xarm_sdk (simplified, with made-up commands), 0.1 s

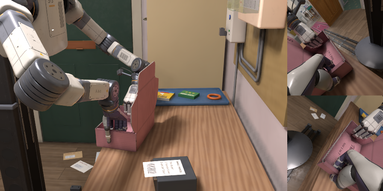R 328 -111 806, -5 -25 -97, 14 96 -26, 4, tips 15 32 123, 20 51 122, 4 52 121, -12 52 119, -27 57 109. L 378 116 806, 3 7 -100, 30 95 8, 3, tips 17 -37 123, 21 -56 124, 4 -55 123, -12 -54 120, -27 -56 109. Base. Camera 564 -1086 1331, -10 94 -34, 99 10 -2
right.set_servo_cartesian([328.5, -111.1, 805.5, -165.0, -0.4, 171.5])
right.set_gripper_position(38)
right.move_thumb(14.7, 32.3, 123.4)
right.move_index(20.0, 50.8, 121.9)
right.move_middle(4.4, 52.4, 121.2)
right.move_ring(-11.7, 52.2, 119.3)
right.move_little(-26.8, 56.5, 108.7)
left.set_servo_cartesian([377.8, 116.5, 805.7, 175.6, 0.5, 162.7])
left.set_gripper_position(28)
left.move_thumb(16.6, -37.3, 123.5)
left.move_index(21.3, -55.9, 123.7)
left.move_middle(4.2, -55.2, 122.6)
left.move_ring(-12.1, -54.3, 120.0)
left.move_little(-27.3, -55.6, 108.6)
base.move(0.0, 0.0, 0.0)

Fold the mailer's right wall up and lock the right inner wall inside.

right.set_servo_cartesian([334.0, -114.1, 805.1, -172.5, -0.5, 172.6])
right.set_gripper_position(1)
right.move_thumb(19.5, 69.3, 105.9)
right.move_index(19.9, 38.7, 116.0)
right.move_middle(4.0, 51.7, 121.2)
right.move_ring(-11.7, 52.0, 119.2)
right.move_little(-26.8, 56.4, 108.7)
left.set_servo_cartesian([385.6, 118.3, 806.7, 175.2, 0.3, 162.2])
left.set_gripper_position(0)
left.move_thumb(17.9, -67.1, 109.5)
left.move_index(19.4, -33.8, 112.0)
left.move_middle(4.9, -47.0, 117.5)
left.move_ring(-11.9, -52.0, 119.0)
left.move_little(-27.4, -55.5, 108.6)
base.move(0.0, -0.2, 0.0)
